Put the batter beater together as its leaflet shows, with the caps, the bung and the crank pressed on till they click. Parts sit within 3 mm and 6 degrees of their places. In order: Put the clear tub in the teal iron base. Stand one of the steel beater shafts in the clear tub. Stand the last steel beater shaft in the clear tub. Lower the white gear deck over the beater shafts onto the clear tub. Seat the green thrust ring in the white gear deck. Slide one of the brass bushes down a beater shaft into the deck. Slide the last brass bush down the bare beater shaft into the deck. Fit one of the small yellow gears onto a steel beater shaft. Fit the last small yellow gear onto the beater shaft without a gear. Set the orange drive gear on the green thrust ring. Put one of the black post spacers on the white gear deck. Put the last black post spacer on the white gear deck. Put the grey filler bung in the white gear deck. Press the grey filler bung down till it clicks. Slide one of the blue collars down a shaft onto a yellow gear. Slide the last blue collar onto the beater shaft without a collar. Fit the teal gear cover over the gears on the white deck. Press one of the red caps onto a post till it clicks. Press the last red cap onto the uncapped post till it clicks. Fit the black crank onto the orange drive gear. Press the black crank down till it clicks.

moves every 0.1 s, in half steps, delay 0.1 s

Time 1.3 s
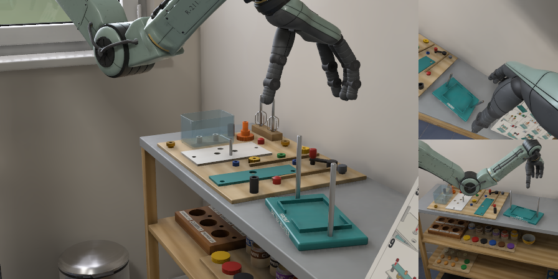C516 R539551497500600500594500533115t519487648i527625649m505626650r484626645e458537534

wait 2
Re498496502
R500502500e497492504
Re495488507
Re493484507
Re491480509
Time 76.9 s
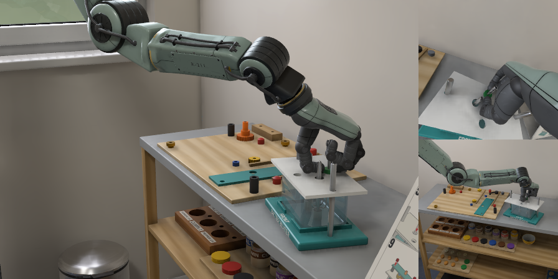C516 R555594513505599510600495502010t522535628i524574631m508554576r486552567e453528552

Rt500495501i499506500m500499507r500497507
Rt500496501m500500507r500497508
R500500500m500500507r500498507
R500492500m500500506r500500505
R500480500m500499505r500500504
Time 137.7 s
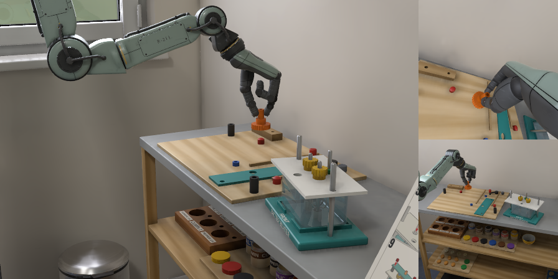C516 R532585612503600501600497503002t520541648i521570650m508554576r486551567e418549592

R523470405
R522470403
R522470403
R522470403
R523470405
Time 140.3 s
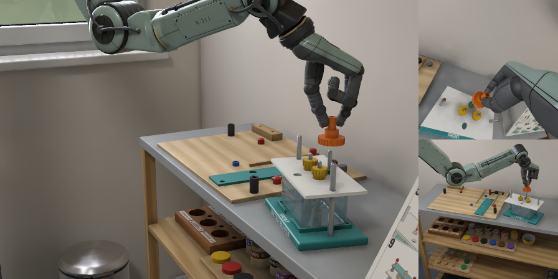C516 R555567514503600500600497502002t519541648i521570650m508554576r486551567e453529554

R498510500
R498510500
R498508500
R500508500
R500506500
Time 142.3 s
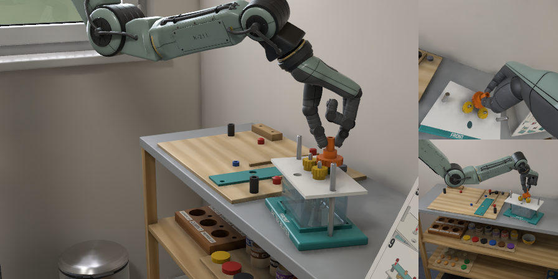C516 R555577514503600500600497503002t519541648i521570650m508554576r486551567e451530555

R500510500
R500510500
R500508502
hold
hold
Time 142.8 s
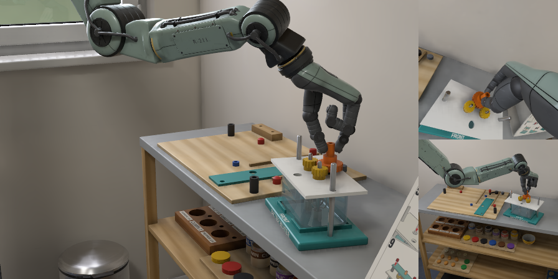C516 R555579514503600500600497502002t519541648i522570650m508554576r486551567e451530555

hold
Rt503512496i501490497r500501500
hold
hold
Rt502508498i501492498
Rt500503499i500497499
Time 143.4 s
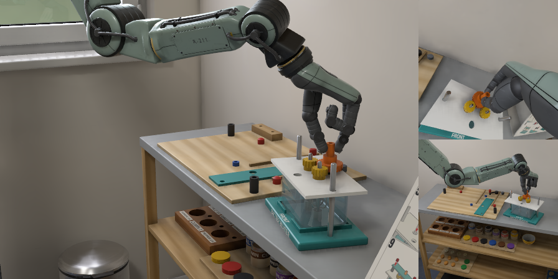C516 R555579514503600500600497502001t520542648i521570650m508554576r486552567e451530555

Rt500499500i500500499
Ri500501500
Rt500499500
Ri500501500
Rt500497500i499503500
Rt500496500i499504500
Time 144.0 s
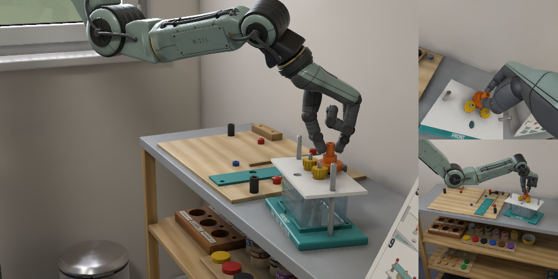C516 R555580514503600500600497502005t519539648i521573650m508554575r486552567e451530555

Rm500500502r500499501
Ri500502500m500499506r500498506
R500498500i500502500m500497507
R500492500t500497501i499503500m500499508r500499506
R498482500i499503500m500500504r500499506
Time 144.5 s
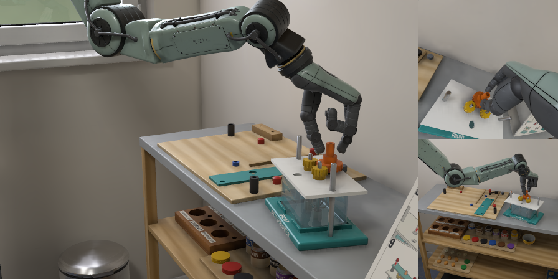C516 R555579514503600500600497503011t519535648i521578650m508551583r486550573e451530555

R493476507m500500504r500499506
R484474518500498500500t500499500m500500503r500499504
R468476536500494500500
R452478550500490500500m500501502
R439486564500488500500m500501502
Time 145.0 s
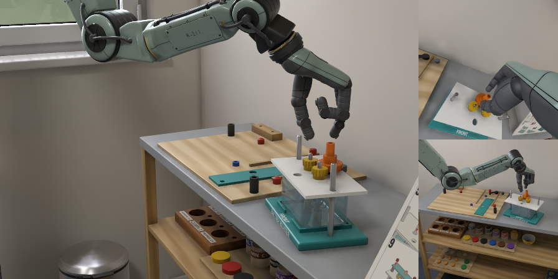C516 R548572521503600500600497506014t519533649i520580650m508551587r486549579e445535560

R432498571502488502500
R430514573502488502500m500501502
R434526571502488502500
R440544566502488502500
R445560559500490502500
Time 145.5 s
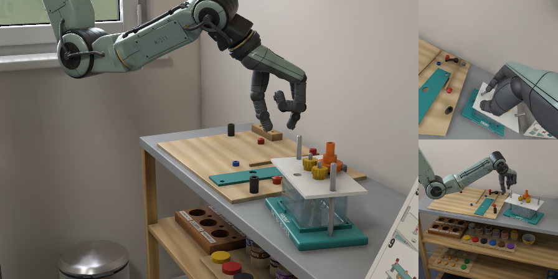C516 R530577540504600500598496517015t519533649i520580650m508553590r486549579e428545572

R455576548500492502500
R470582532502494500500
R482574518502496500500
R491560509
R497542504
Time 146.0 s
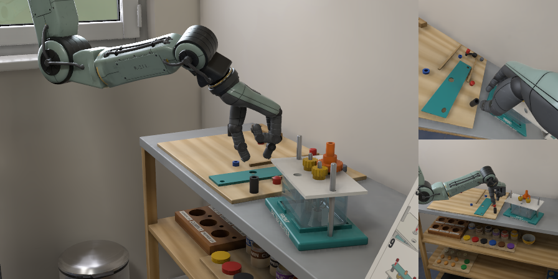C516 R522596548503600501597497522015t519533649i520580650m508553590r486549579e418548579

R498526502
R498512500
R498504500
hold
hold
hold
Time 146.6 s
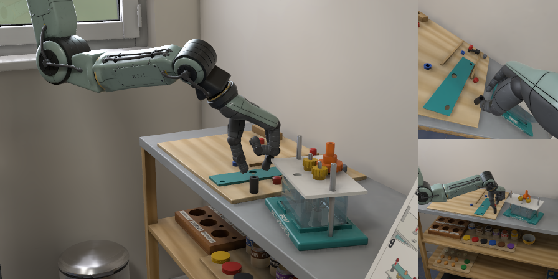C516 R522600548503600501598497522015t519533649i520580650m508553590r486549579e417548579

R500506500
R500516500
R500528500
R500534502
R500530502
R500520500
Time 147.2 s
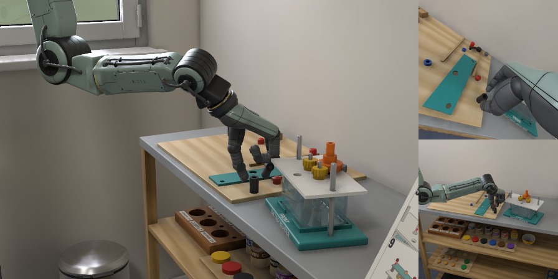C516 R522607548503600501598497522015t519533649i520580650m508553590r486549579e417548579

R500510500
hold
R498500500
Rt500503500i500497500
Rt501506500i501494500
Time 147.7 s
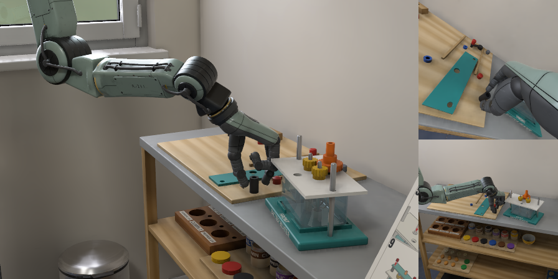C516 R522609548503600501598497522015t519533649i520580650m508553590r486549579e417548579

Rt500506500i501494500
Rt500505500i501494500
Rt500505500i501494500
Rt500501499i500498499
Rt501506498i501494498m500500498r500500499
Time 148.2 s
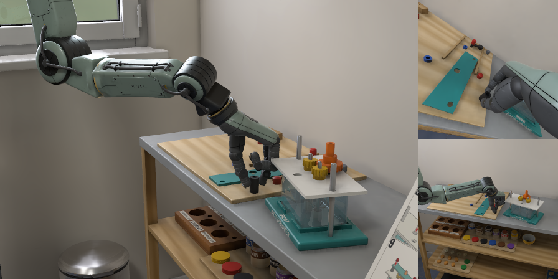C516 R522608548503600501598497522005t519539649i521573651m508553590r486549579e417549579

Rt501511496i501490496m500499496r500500496
Rt501513496i502488496
Rm500500496r500500496
Rm500500496r500500497
Rm500500496r500500497
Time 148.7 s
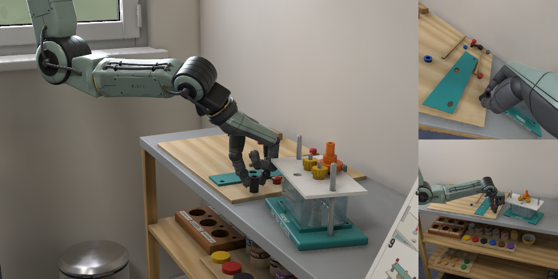C516 R522609548503600501598497522004t520540648i521572650m508552585r486549574e417549579

Rm500500496r500501497
R500498500
R500490500m500500496r500501497
R502478500
R501460496m500500497r500501497
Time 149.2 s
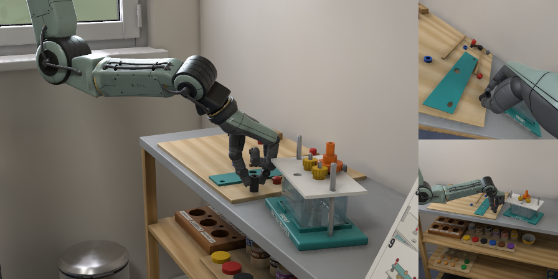C516 R522607548503600501598497522004t520540648i522572650m508553579r486550570e417549579

R503444492
R510428481500502500500m500501498r500502498
R518416468500506502500
R526416452500508502500
R531422440500508502500
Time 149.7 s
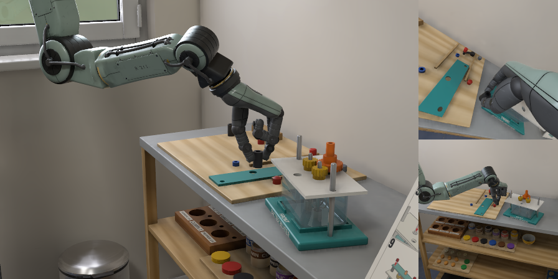C516 R525589543503600500598497519004t520540648i522572650m508553576r486552567e423547575

R538432429500510500500
R541442422500512500500
R542452418500512500500
R544460414500512500500
R546468412500514500500
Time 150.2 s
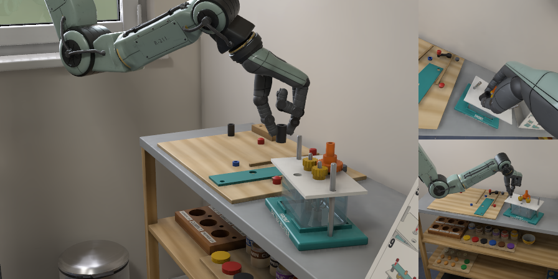C516 R535572522503600501600497509004t520540648i522572650m508554576r486552567e439539561

R545476410498514500500
R545484410498514500500
R544490412498514498500
R537496427498512498500
R529502442498508498500
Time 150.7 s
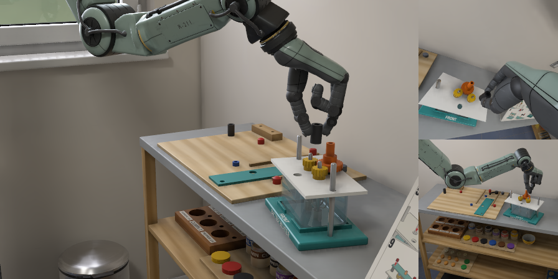C516 R548567498502600501600498496004t520540648i522572650m508554576r486552567e452525546

R520508463498506498500
R510510481
R503508494498502498500
hold
hold
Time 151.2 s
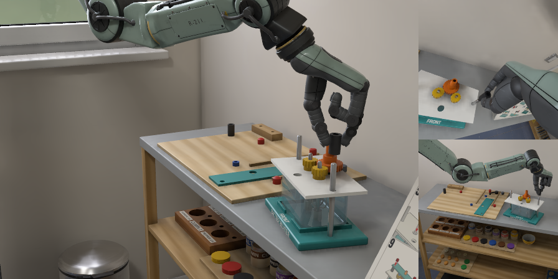C516 R552569490503600500600497492004t520540648i522572650m508554576r486552567e454522543

hold
hold
R500504502
R498506502500500498500
R496508502500500496500
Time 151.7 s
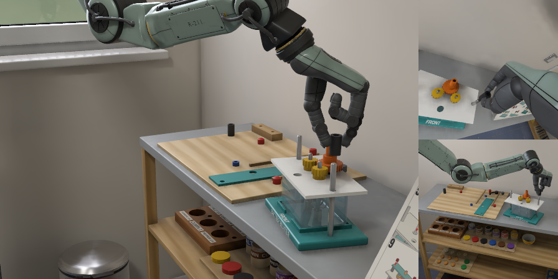C516 R552570490503600500600497492004t520540648i522572650m508554576r486552567e454522543

R496510502500500496500
R498510502500500496500
R500508500
R500508500
R500506500
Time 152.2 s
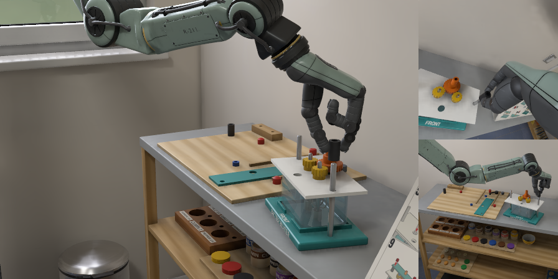C516 R551572491506600499600494492004t520540648i522572650m508554576r486552567e452524544

R500506500
R500506500
R500506500
R500506500
R500506500t502512497m500501500
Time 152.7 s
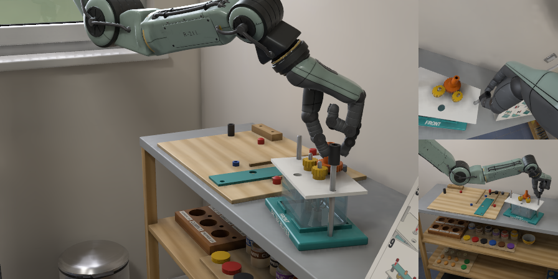C516 R551574490506600499600494492004t520540648i522572650m508554576r486552567e452524544

R500508500
R498510500
R498510500
R500510502
R500512502
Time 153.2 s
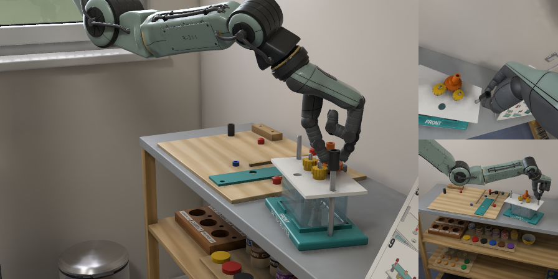C516 R551577490506600499600494492004t520540648i522572650m508554576r486552567e452524544

R500512500
R500510500
R500510502
R500510502
R500510502
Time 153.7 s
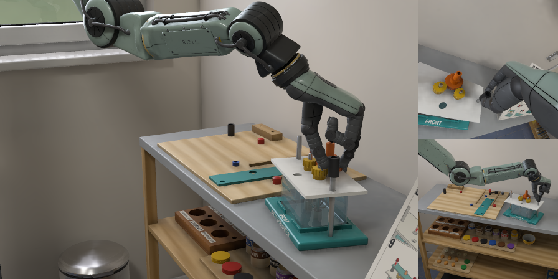C516 R551580490506600499600494492004t520540648i522572650m508554576r486552567e452524544

R500510502
R500512502
R500512500
R500510500
R500510500
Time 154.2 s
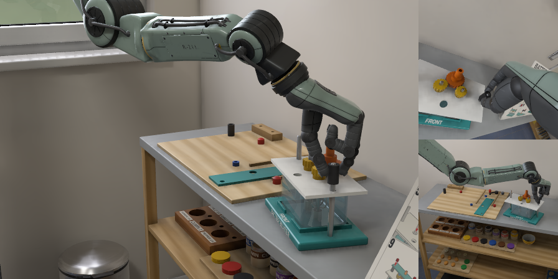C516 R551583490506600499600494492004t520540648i522572650m508554576r486552567e452524544

R500510502
R500510502
R500510500
R500510500
R500508502
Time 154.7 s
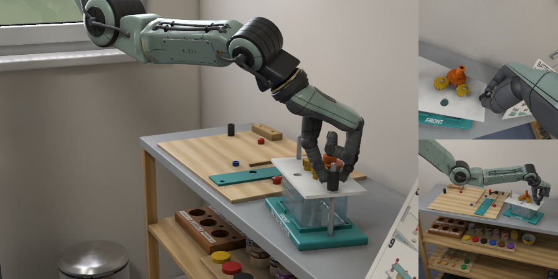C516 R551586490506600499600494492004t520540648i522572650m508554576r486552567e452524544

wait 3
Rt501506498i500494498
Rt500501500i500500501
Rt500499500i500501500
hold
R500502500t500499500i500500499
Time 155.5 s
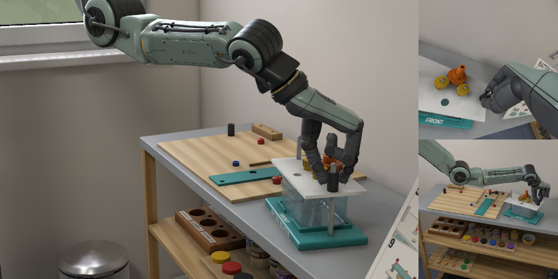C516 R551586491506600499600494492007t519539649i521574650m509554576r486552567e452524544

Rt500499500i500501500
Rt501496500i500504500
Rt501496500
Rm500500502r500499503
Rt500499500m500499507r500498506
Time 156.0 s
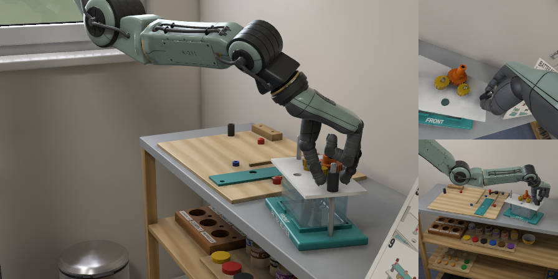C516 R551586491506600499600494492013t520534649i521578650m508554576r486552568e452524544

R500494500t499498500i499502500r500499506
R500484500r500499507
R499470504t500499500m499500503r500499506
R496456515r500498505
R492450537m500500503r500499503
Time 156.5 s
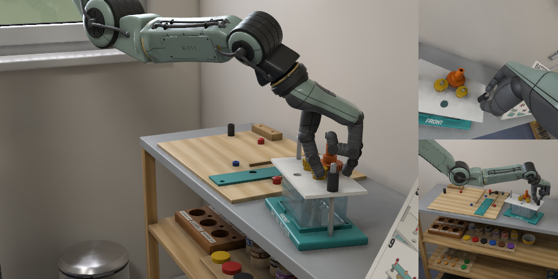C516 R551580492506600499599494492015t519533649i520580650m508553584r487549578e451526546

R488454564500498500500m500500503
R482464585
R478476599500498502500m500500503
R477488606
R477496608502498502500m500500502
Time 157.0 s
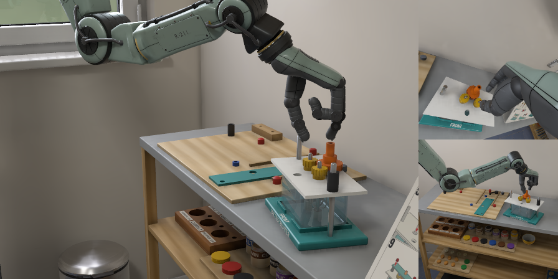C516 R546571515506600498600494493015t520533649i520580650m508553588r487549579e443537560

R477502608
R477506608502496502500
R477508608
R477510608
R477512606500498502500
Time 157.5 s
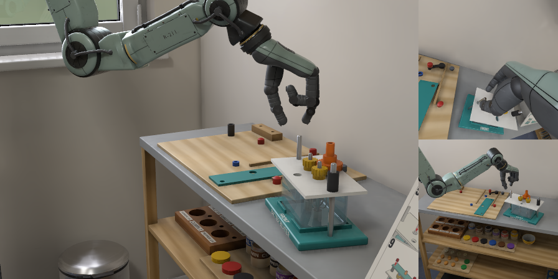C516 R540572541506600499600494495015t520533649i520580650m508553589r487549579e434543572

R477514606
R477516606502498502500
R477518606502496502500
R476518604
R476520604
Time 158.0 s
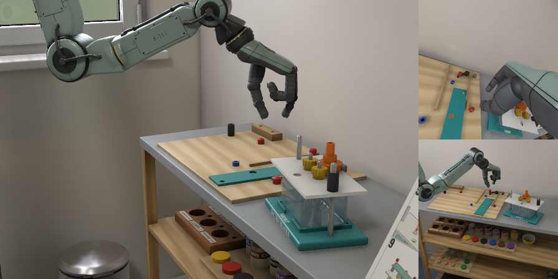C516 R533577573505600499600495497015t520533649i520580650m508553589r487549579e420548585

R479520605502498500500
R478520603
R476522604502498502500
R476522604
R476524604500496502500
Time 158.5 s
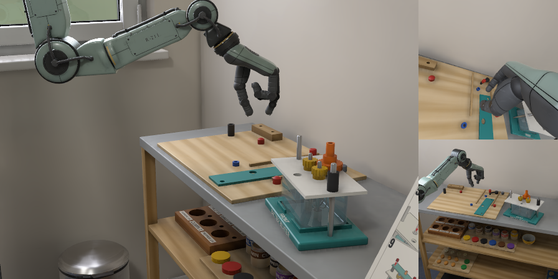C516 R526583602504600499600496498015t520533649i520580650m508553589r487549579e411550590

R478526601
R478526603502498500500
R476526604502498500500
R476528602
R478528601502498502500
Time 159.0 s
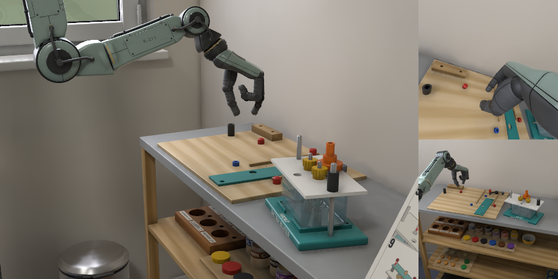C516 R520590631504600499600496500015t520533649i520580650m508553589r487549579e410550593

R478528599
R478530599502496500500
R481530589
R485526572
R488520554
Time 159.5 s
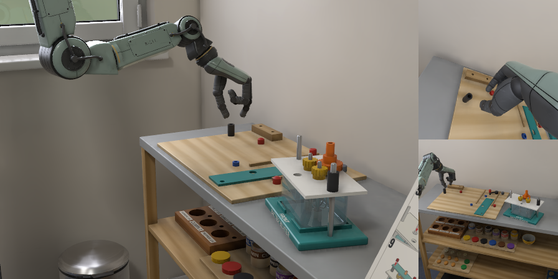C516 R515598656504600499600496502015t520533649i520580650m508553589r487549579e414549599

R492516533
R496508515
R499504504
hold
hold
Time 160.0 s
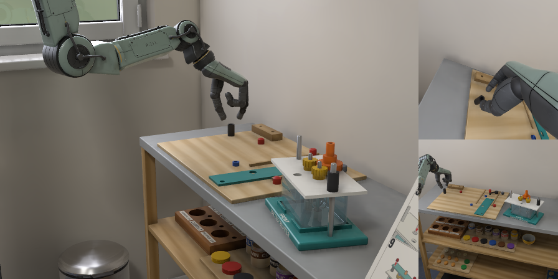C516 R514600661504600500600496502015t520533649i520580650m508553589r487549579e415549601

hold
hold
R500506500
R500516500
R500528500
R500534498
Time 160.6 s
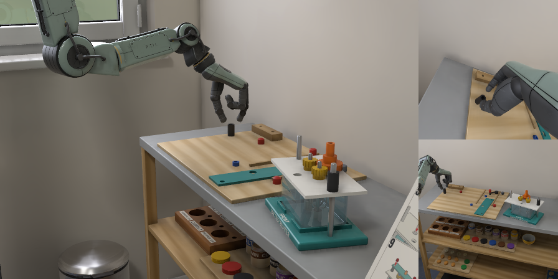C516 R514604661503600500600497502015t520533649i520580650m508553589r487549579e415549601

R500530498
R500520500
R500508500
R500502500
hold
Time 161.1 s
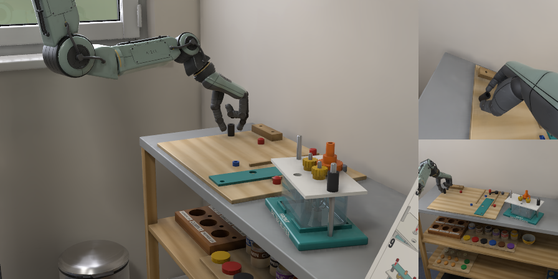C516 R514609660503600500600497502015t520533649i520580650m508553589r487549579e415549601

R500500500t500502500i500499500
Rt500505500i500495500
hold
Rt500504500i501495500
Rt500504500i501495500
Rt500504500i501495500
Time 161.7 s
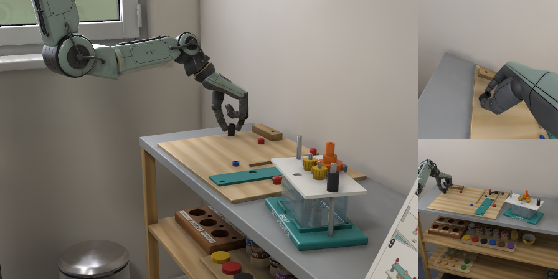C516 R514609660504600500600496502006t520538649i521574650m508553589r487549579e415549601

Rt499500500i500499500
Rt500505498i500495498m500500499r500500499
Rt501510497i501491497m500500496r500500496
Rt502513496i502489496
Rm500500496r500500496
